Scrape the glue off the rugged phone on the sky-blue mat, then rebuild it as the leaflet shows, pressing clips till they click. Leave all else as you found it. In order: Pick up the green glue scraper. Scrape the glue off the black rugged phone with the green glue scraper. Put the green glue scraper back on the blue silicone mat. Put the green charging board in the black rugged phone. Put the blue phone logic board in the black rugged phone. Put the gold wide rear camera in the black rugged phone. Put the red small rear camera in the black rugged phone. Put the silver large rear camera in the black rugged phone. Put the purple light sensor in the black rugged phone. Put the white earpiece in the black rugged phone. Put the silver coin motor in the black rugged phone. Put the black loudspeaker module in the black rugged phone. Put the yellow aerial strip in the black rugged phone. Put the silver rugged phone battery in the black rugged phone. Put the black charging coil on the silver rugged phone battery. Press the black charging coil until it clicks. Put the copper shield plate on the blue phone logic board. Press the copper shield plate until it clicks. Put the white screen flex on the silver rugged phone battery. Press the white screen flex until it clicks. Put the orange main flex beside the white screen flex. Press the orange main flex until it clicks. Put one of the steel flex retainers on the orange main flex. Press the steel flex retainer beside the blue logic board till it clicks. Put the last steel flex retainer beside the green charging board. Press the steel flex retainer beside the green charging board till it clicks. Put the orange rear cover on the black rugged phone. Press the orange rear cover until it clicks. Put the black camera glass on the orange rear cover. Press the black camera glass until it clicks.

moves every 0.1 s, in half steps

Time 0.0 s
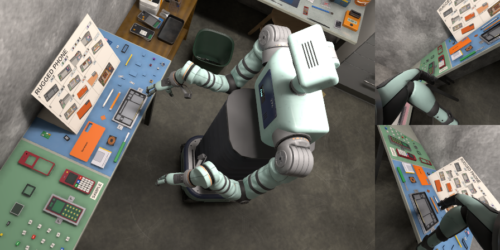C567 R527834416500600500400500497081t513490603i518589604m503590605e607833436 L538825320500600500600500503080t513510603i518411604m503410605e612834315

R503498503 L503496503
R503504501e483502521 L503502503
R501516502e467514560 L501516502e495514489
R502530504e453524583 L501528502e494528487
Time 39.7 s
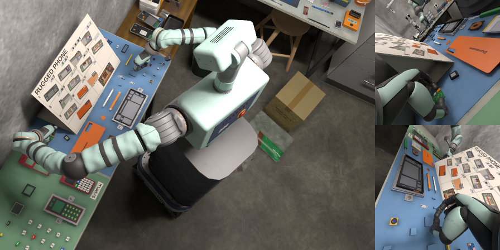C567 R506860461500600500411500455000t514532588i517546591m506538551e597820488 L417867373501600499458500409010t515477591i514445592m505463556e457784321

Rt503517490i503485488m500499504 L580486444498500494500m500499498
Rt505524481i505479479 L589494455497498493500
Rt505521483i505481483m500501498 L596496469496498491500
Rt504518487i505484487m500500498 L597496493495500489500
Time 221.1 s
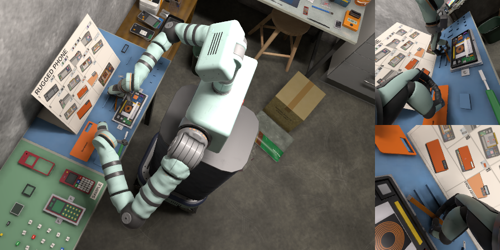C567 R480875429516599504404515522000t515530590i516547591m505537558e539814483 L470860378500600500529500404000t515465588i516457589m506463553e504817288

R499496503t500492501i499509500m500501503 Lt502493495i503507495m500500498
Rm500500502 Lt501497498i502503498m500500498
R499496503m500500502 Lt500502500i501499500m500500498
Ri500503500 Lt500504502i500497502m500499499
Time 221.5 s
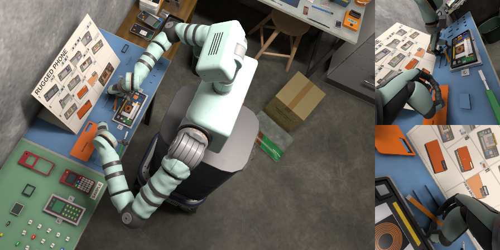C567 R480874429516599504404515522010t515524590i515554591m505537561e538814483 L470860378500600500529500404000t515466588i517456590m506463551e504817288

Ri500503500m500500501 Lm499499502
Rm500500501 Lt500498499i500502499m499500504
Ri499502501 Lt503485491i503513490m500501504
Lt505477482i505521481m500500502
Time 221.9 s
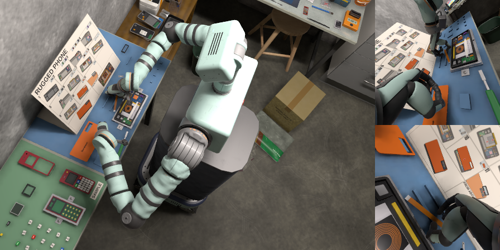C567 R480874430516599504404515522011t515523590i514556591m505537562e538814483 L470860378500600500529500404000t515465588i516457589m505463555e504817288

Rt500504500i500496501 Lt504479483m500499499
R503492501t500507498i501494498m500500499 Lt504482487i505516487m500500498
R503488501500496504500t502516492i503485492m500500497 Lt503486490i504513490m500500498
R502488506499490513500t503524485i505479485 Lt502490493i503509493m500500498
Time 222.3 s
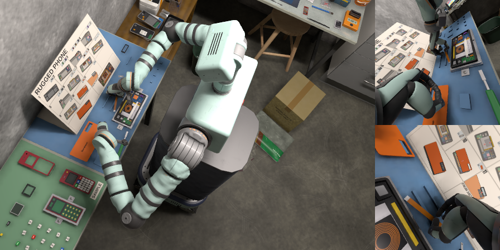C567 R480873430513599505403512520000t516534586i516546587m505537560e539814483 L470860378500600500529500404000t515465588i516457590m505463553e504817288

R504490509499484518500t503519488i504484489m500500497 Lt501495496i501506496m500500498
R504492514498482520500t499491504i499506505m500500503 Lt500499499i501501499m500499498
R505496511497484519500t499491504i498507505m500500502 Lt500504501i500497501m500499498
R503502507498490512500 Lm500500501
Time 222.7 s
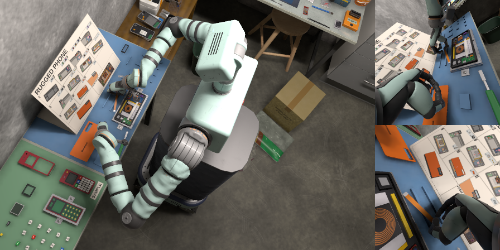C567 R480872432499600504400499508001t515530589i515550591m506537561e543813489 L470860378500600500529500404000t515467588i517455590m505462550e504817288

R501506502m500500501 Lm500501503
R502506499 Lt501492495i501508495m500501505
Lt504481487i504517487
R503500501 Lt505476481i506520481m500500501
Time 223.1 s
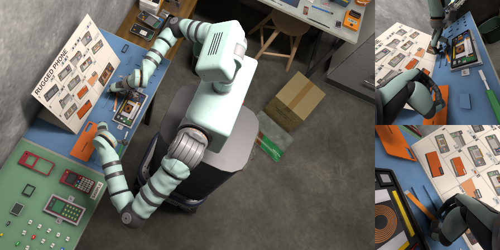C567 R479874432499600504400498508005t515527590i515552592m506537562e544814489 L470860378500600500529500404000t515466588i516457589m505463555e504817288

Lt504479485i505518485m500500498
Lt503483488i504514489
Lt502488491i503511492m500500498
Lt501492494i502508495m500500498
Lt501496497i502504498m500500498
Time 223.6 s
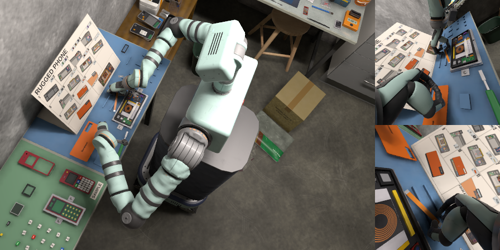C567 R480874432499600504400498508005t514527590i515552592m506537562e544814489 L470860378500600500529500404000t515465588i516457589m505463552e504817288

Rt500505500i500495500 Lt500501499i501499500m500499498
Lt499503501i499497502m500499499
Ri501495500 Lt499503501m500500502
Rt500503500i501495500 Lt500499499i500501499m500501504
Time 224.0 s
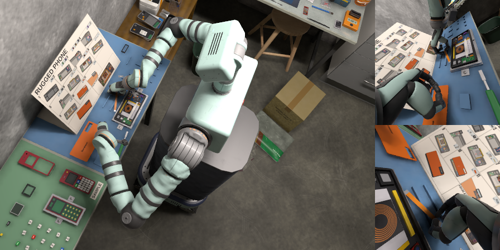C567 R480874432499600504400498508000t515531590i515548592m506537562e544814489 L470860378500600500529500404000t515467589i517455590m505462551e504817288

Ri501495500 Lt502486491i503513490m500501505
Rt500503500 Lt504477482i505520481m500500502
Rt500503500 Lt505478482i505519482m500499499
Rt500504500i500498499 Lt504482486i504516487m500500498
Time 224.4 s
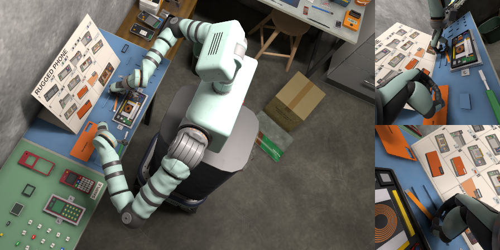C567 R480874432499600504400498508000t514533590i516544592m506537562e544814489 L470860378500600500529500404000t514465588i516457589m505463555e504817288

Rt500501499 Lt503486490i504513491m500500498
Rt500501499i500496498m500500498 Lt502490493i503509494m500500498
Rm500500497 Lt502494496i502505497m500500498
Rt501502499 Lt501499498i501501499m500499498
